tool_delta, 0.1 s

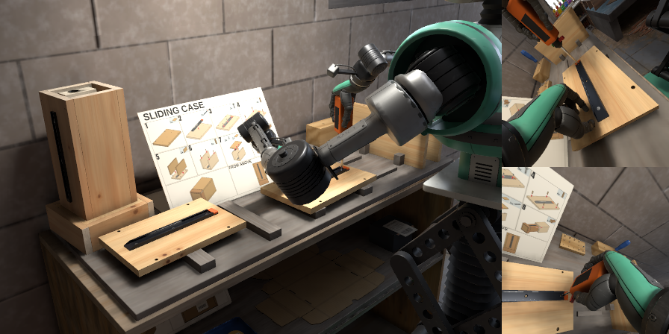R 247 417 1343, -4 100 3, -33 -4 94, 36, tips 17 20 124, 21 71 126, 4 70 125, -12 70 121, -28 66 109. L 89 561 1221, 3 100 4, -73 5 -69, 10, tips 16 -29 124, 15 -64 125, 6 -44 74, -10 -40 66, -21 -39 60. Base. Camera 1454, -1 38 92, 100 3 0

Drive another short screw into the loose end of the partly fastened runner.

R500501496500500500485t500527493i500485496m500492498r499498499l500500500 L502501509501501500502t500502501i499499499m500500499l500500500 B500500500
